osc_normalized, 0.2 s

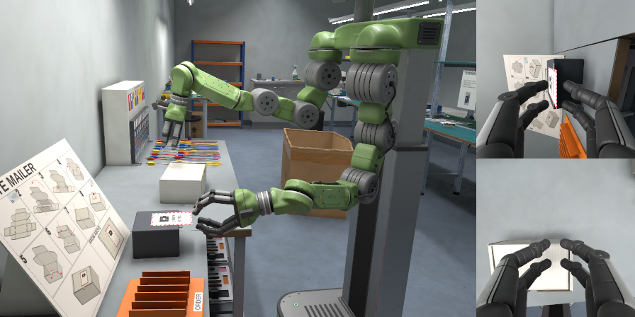R 661 -129 161, 22 -3 -97, -15 -99 0, 14, tips 18 -15 147, 18 15 147, -18 15 146, -18 -15 147. L 581 343 82, 97 -14 -22, -22 3 -97, 22, tips 19 19 146, 18 -19 146, -18 -19 147, -18 19 146. Base. Camera 639 1260 478, -16 -95 -26, -99 16 3

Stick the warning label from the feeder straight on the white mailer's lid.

[0.000, 0.000, 0.000, 0.000, 0.000, 0.000, 0.78, 0.000, 0.000, 0.000, 0.000, 0.000, 0.000, 0.000, 0.000, 0.000, 0.000, 0.000, 0.000, 0.093, -0.013, -0.024, -0.005, -0.017, -0.002, 0.64, 0.000, 0.000, 0.000, 0.000, 0.000, 0.000, 0.000, 0.000, 0.000, 0.000, 0.000, 0.000, 0.000, 0.000, 0.000]
